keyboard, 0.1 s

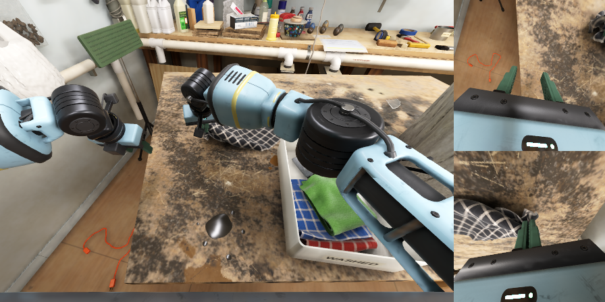R -81 395 477, -7 93 37, -98 0 -19, 2. L -263 370 354, 4 91 41, 100 0 -8, 50. Base. Head 0 47. Camera 481, 0 73 68, 100 0 0

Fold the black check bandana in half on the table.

R> a6 f6 s3 x1
